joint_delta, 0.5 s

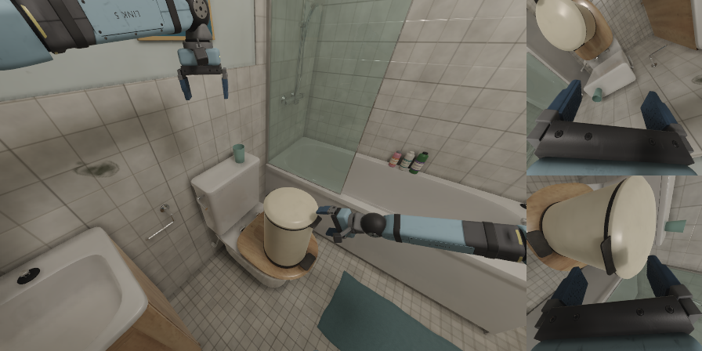R joints 53 65 -90 106 -139 9 -65, 559 -308 851, 59 57 -57, 41 40 82, 94. L joints 113 15 -99 64 -68 97 -131, 702 86 1301, 0 0 -100, 0 100 0, 94. Torso joints 341. Camera 152 -10 1424, 78 -9 -62, -12 -99 0

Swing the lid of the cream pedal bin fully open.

R513436504449515522500500 L500500500501500500500500
